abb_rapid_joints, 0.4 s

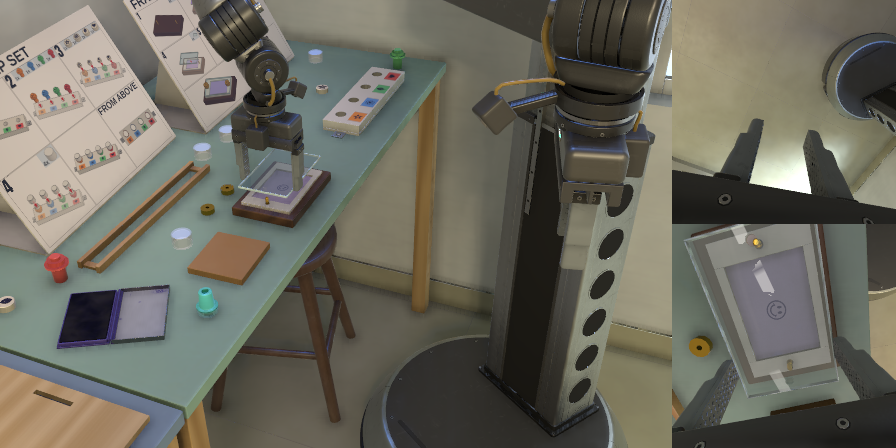R joints 73 38 -118 119 -61 -30 -48, 348 -257 64, 0 0 -100, -57 82 0, 91. L joints -36 122 32 130 -66 14 109, 381 419 351, 0 0 -100, -68 -74 0, 40. Torso joints 834. Base. Camera 866 804 781, -43 -70 -57, -84 54 -3
T_ROB_R: MoveAbsJ [72.7,37.7,-117.8,119.0,-61.4,-30.2,-47.7], vmax, fine, tool0;
T_ROB_R: g_MoveTo 90.9;
T_ROB_L: MoveAbsJ [-36.3,122.2,31.7,130.3,-66.5,13.6,108.8], vmax, fine, tool0;
T_ROB_L: g_MoveTo 39.9;
Set_torso [834.0];
Set_base [0.0,0.0,0.0];

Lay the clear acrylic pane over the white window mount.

T_ROB_R: MoveAbsJ [71.9,37.6,-117.9,118.3,-60.9,-30.4,-48.8], vmax, fine, tool0;
T_ROB_R: g_MoveTo 81.3;
